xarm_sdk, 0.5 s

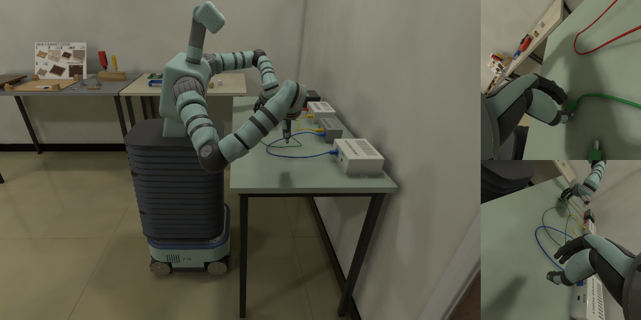R 446 -349 940, 10 -1 -100, 14 99 0, 26, tips 13 20 105, 20 58 105, 5 59 106. L 395 170 823, -2 -1 -100, 49 -87 0, 21, tips 13 -23 104, 20 -57 105, 5 -56 105. Base. Camera 270 -1211 1343, 1 87 -50, 100 -1 0
right.set_servo_cartesian([445.7, -348.6, 940.1, -180.0, 5.7, 171.8])
right.set_gripper_position(271)
right.move_thumb(12.9, 20.2, 104.8)
right.move_index(20.2, 58.4, 105.4)
right.move_middle(4.9, 58.7, 105.6)
left.set_servo_cartesian([394.8, 170.1, 823.5, -179.7, 1.2, 29.6])
left.set_gripper_position(220)
left.move_thumb(13.2, -23.3, 103.9)
left.move_index(19.6, -57.1, 104.9)
left.move_middle(5.2, -56.3, 104.6)
base.move(0.0, 0.0, 0.0)

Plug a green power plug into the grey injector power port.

right.set_servo_cartesian([445.4, -348.7, 940.2, -180.0, 5.7, 171.8])
right.set_gripper_position(272)
right.move_thumb(12.6, 19.9, 104.8)
right.move_index(20.2, 58.5, 105.4)
right.move_middle(4.9, 58.8, 105.6)
left.set_servo_cartesian([396.4, 171.2, 809.5, -179.8, 1.1, 29.2])
left.set_gripper_position(199)
left.move_thumb(13.1, -22.6, 104.0)
left.move_index(20.2, -55.9, 104.9)
left.move_middle(5.2, -55.2, 104.8)
